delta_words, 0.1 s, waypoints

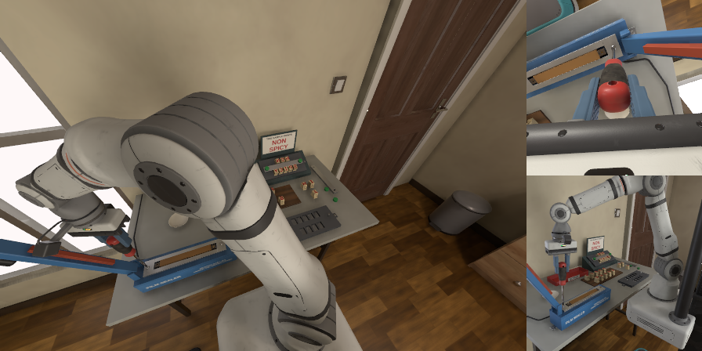R -397 461 234, -1 100 0, -100 -1 -5, 31. Base. Camera 724, 0 67 74, 100 0 0

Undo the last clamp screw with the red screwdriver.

R away 1 cw 43 close 31 B501500500
